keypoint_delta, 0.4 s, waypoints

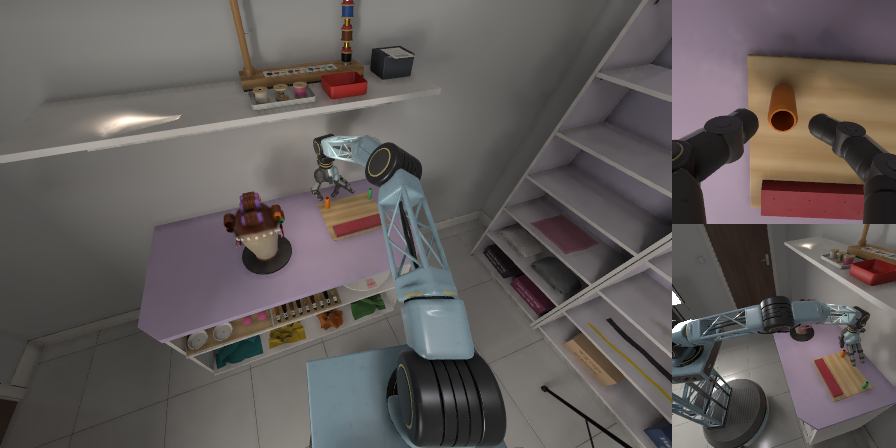R -44 844 950, 0 100 0, 93 0 36, 42, tips 0 -34 176, 30 125 157, 0 31 178, -30 125 157. Base. Camera 938, 0 74 67, 100 0 0

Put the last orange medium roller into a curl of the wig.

R501517499496501499505501502t500500500i500500500m500500500r500501500 B500500500
